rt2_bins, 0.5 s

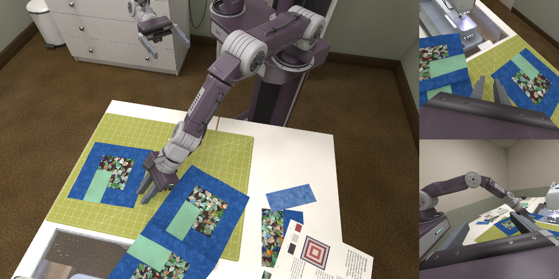R 399 -46 1046, 2 100 -7, 100 -2 4, 110. L 700 271 828, 61 -6 -79, -7 -100 1, 24. Camera 718 652 1593, -33 -48 -82, -83 56 1

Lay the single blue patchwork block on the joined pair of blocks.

0 128 128 128 128 128 128 0 160 99 104 129 119 132 199
